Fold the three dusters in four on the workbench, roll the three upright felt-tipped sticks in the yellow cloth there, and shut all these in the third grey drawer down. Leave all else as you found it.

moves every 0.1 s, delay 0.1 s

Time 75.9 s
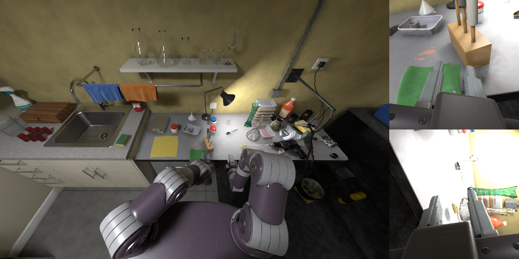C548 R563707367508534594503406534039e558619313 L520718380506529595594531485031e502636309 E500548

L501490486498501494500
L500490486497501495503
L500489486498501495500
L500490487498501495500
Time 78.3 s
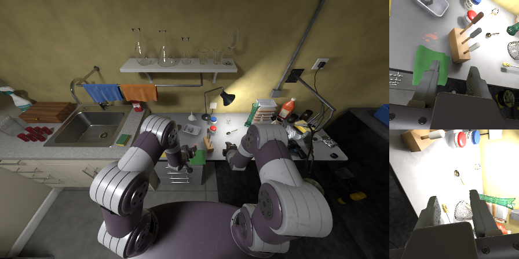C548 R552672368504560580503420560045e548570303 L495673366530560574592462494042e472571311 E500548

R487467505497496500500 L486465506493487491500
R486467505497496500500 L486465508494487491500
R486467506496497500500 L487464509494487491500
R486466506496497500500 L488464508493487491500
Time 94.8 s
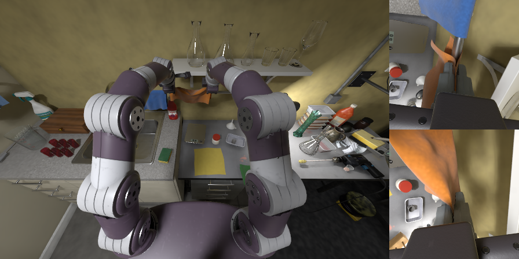C548 R521594405500577564500436577007e536546300 L471594405500577564500436577007e459546299 E500548

hold
hold
hold
hold
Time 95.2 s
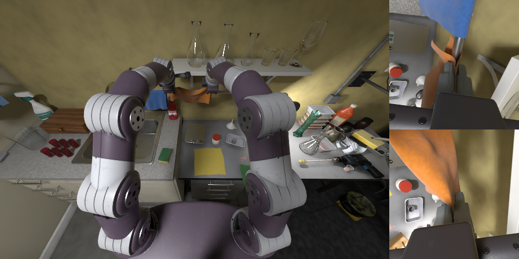C548 R521594405500577564500436577007e536546300 L471594405500577564500436577007e459546299 E500548

hold
hold
hold
hold
hold
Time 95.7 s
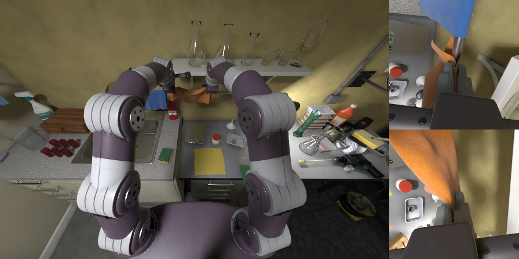C548 R521594405500577564500436577007e536546300 L471594405500577564500436577007e459546299 E500548

hold
hold
hold
hold
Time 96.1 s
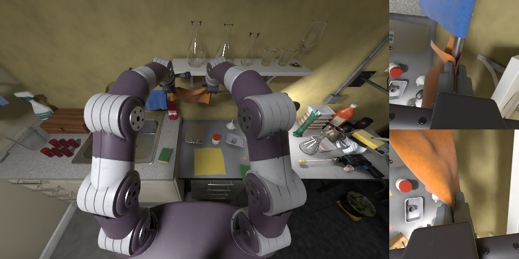C548 R521594405500577564500436577007e536546300 L471594405500577564500436577007e459546299 E500548

hold
hold
hold
hold
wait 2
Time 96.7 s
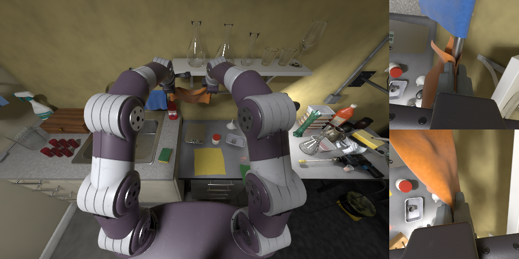C548 R521594405500577564500436577007e536546300 L471594405500577564500436577007e459546299 E500548

hold
hold
hold
hold
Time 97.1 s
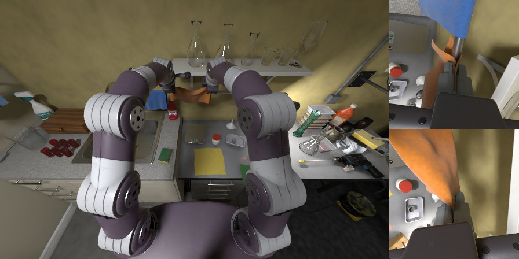C548 R521594405500577564500436577007e536546300 L471594405500577564500436577007e459546299 E500548

B494498500
B482493500
B467488500
B457484500
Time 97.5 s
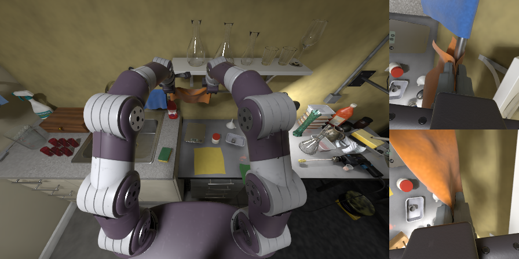C549 R521595404500577564500436577007e537546297 L471595404500577564500436577007e460546296 E500548

B453482500
B457484501
B467488501
B483493500
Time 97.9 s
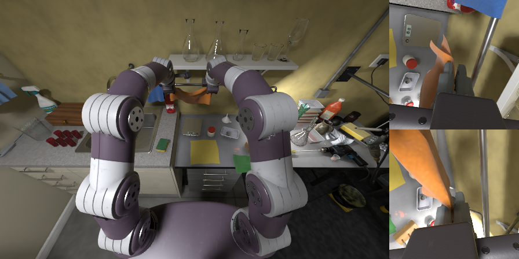C548 R520593405500576565501435576007e535546302 L471593405500576565500435576007e458545301 E500548

B495496500
B500495500
B500489500
B499483500
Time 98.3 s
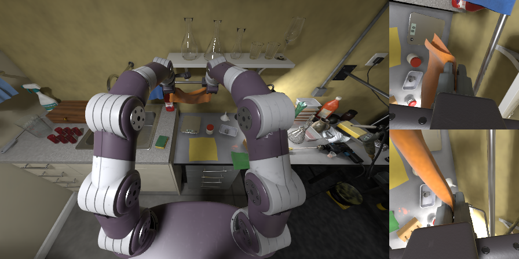C548 R521595405500577564500436577007e537546300 L471595405500577564500436577007e460546299 E500548

B498477500
B497471500
B496466500
B496461500
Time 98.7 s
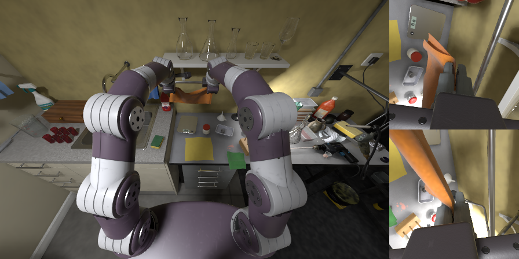C548 R521594405500576565500435576007e537546300 L471594405500576565500435576007e460546300 E500548

B496456500
B496452500
B495448500
B495443500
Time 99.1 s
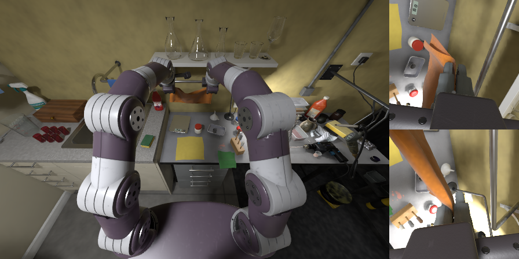C548 R521594405500577564500436577007e537546299 L471595405500577564500436577007e460546299 E500548

B494440500
B494437500
B494434500
B494432500
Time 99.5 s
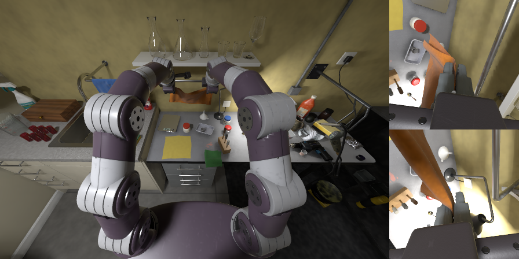C548 R521594405500577564500436577007e536546300 L471594405500577564500436577007e459546299 E500548

B493430500
B493429500
L501498498 B493428500
B494427500
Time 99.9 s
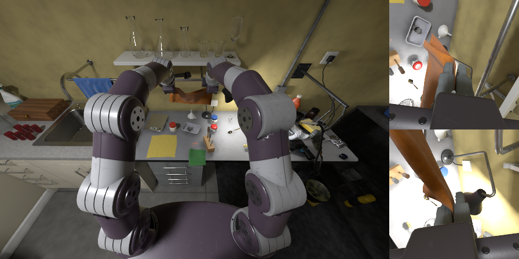C548 R521594405500577564500436577007e536546300 L471594405500577564500436577007e459546299 E500548

B494427500
B493428500
B493427500
L513499497500501501500 B493429500
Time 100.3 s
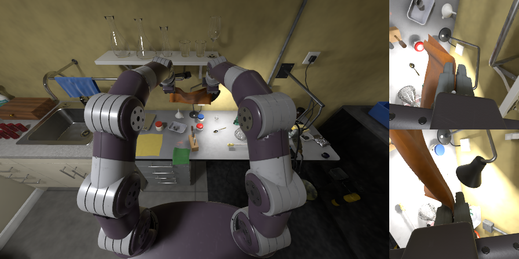C548 R522594405500577564500436577007e541546299 L473595405500577564499436577007e464546299 E500548

B493431499
B494434499
B495437500
B494440501
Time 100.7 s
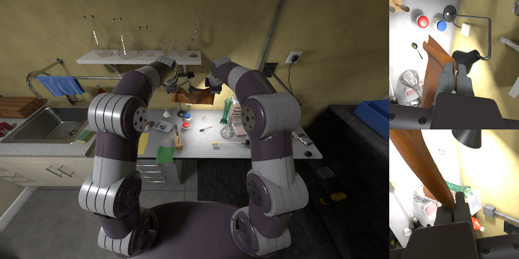C548 R524594405500576564501436576007e539546300 L475594405500577564501436577007e462546300 E500548

B494445500
B495448500
B496451500
B496455500
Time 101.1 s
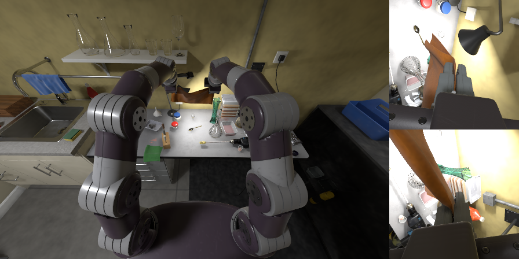C548 R524594405500577564500436577007e541546299 L475594405500577564500436577007e464546300 E500548

B496461500
B497466500
B498470500
B498474500
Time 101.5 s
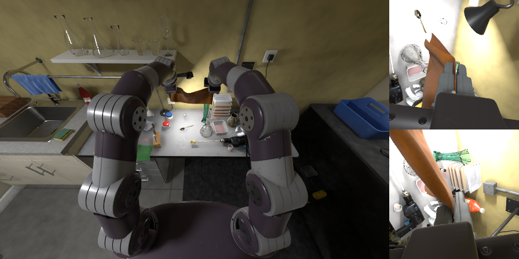C548 R523594405500577564501436577007e538547300 L473594405500577564501436577007e460547300 E500548

B498481500
B499488500
B499495500
hold
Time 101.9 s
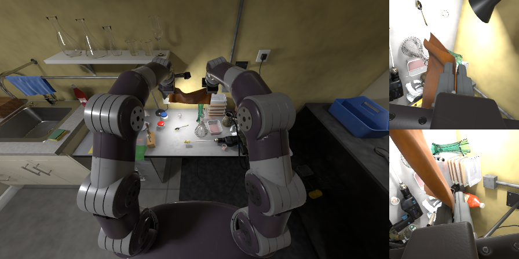C548 R520595405500577564500436577007e535547300 L471595405500577564500436577007e458547300 E500548

hold
hold
hold
hold
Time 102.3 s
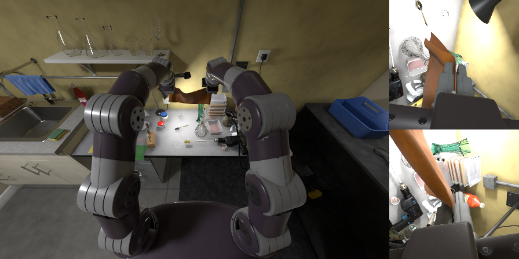C548 R521595405500577564500436577007e536547300 L471595405500577564500436577007e459547299 E500548

hold
hold
R498501490501498500500 L499501490501501500500
R496502481501496500500 L498502481501503500500
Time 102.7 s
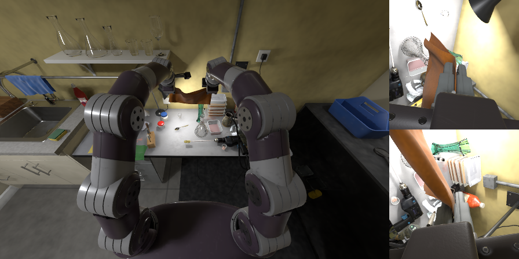C548 R521595405500577564500436577007e536547300 L471595405500577564500436577007e459547299 E500548

R495503471501493500500 L498503471501504500500
R494506465502491500500 L498506466501505500500
R493511465502490500500 L497511466502505500500
R492516467501490500500 L496515468502505500500
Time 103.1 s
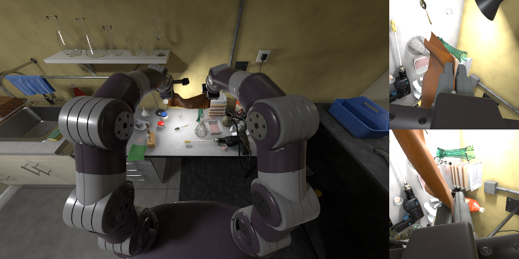C548 R518596394494575566493434574007e538542289 L470596394504575566505434575007e457542289 E500548

R493524471501492501500 L496523472502504500500
R493531475502494501500 L496531475
R493537478502495500500 L495538478502500500500
R493542481502495500500 L495542481502500499500
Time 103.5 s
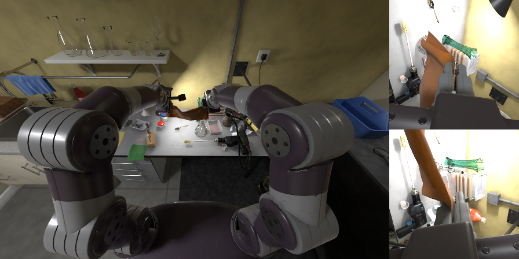C548 R515606382485572567485431571007e540540281 L468606382508573568509431572007e455540279 E500548

R493543486502496501500 L495543487502500499500
R494542492503496502500 L496542492503500500500
R494542496504497501500e493509519 L496542496504500500500e501509518
R495543497504499501500e491512523 L495542497505499500500e502511523
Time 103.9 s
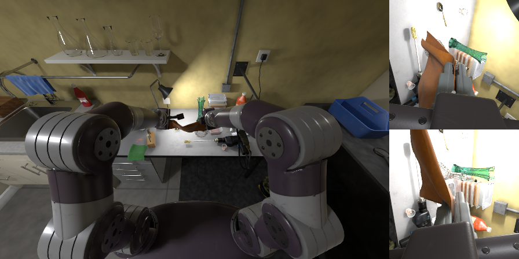C548 R512624376480570569481428567007e539543283 L466624377509570571508428569007e454543281 E500548

R496543498505499502500e490516526 L495543498505499500500e502516526
R495542498505499502500 L496543498505499499500e502519528
R496542498506500502500 L497542498506499499500
R497541500507500502500 L497540500507499500500
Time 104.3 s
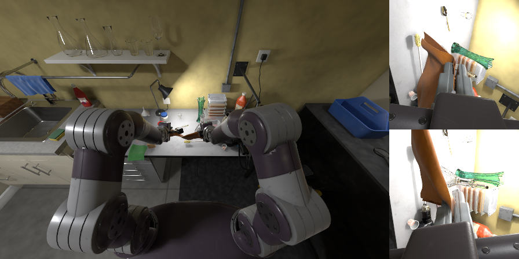C548 R510643375477564573481424562007e535550294 L464643376508565576507424564007e455549292 E500548

R498541505508502502500 L497540505508498500500
R498541510509504503500 L497540510510498499500
R499540515510504503500 L498540514511498499500
R499538518511505503500 L498539517511498499500
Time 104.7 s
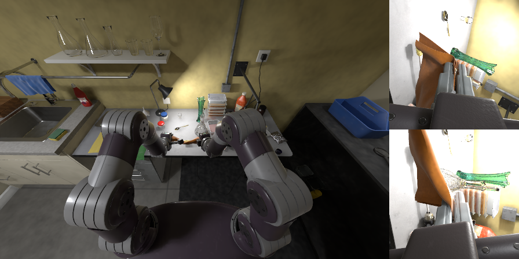C548 R509660378478555581485416553007e529565308 L463660379507555583505416555007e456564307 E500548

R499537519511505503500 L498537519511498499500
R500535519511506502500 L498534519511498499500
R502533521511509502500 L498532520511498500500
R503531522511510502500 L498530521512498500500
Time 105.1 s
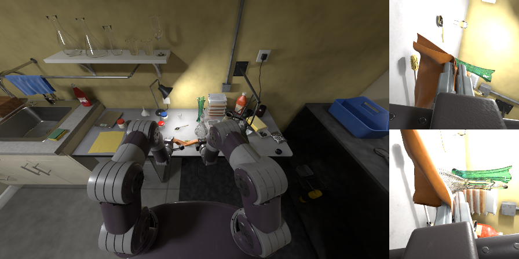C548 R509676386482541590492409540007e524586318 L462676387505541591502409541007e457586319 E500548

R503527522511510501500 L498527522511498500500
R503522521510510501500 L498523521510498500500
R502517517508508501500 L499517517508498499500
R501512512506506501500 L500511512506499499500
